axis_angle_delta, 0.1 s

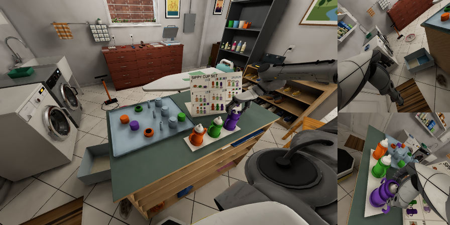R 410 -643 134, 1 0 -100, 54 84 1, 54, tips 13 18 134, 25 88 135, 7 88 135, -11 47 60. L 425 523 251, 0 0 -100, -100 0 0, 104, tips 9 10 133, 25 -112 135, 6 -113 135, -11 -113 131. Base. Head -27 40. Camera 128 -39 578, 68 -35 -65, -45 -89 0

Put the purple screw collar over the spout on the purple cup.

right position: -0.1 0.0 -0.6; gripper: 3.9; thumb: 0.2 3.2 -0.8; index: -0.2 -1.7 -0.2; middle: 0.0 -1.5 -0.3; ring: 0.0 0.0 0.0
left position: 0.0 0.0 0.0; rotation: -0.98 0.19 0.05 0.1
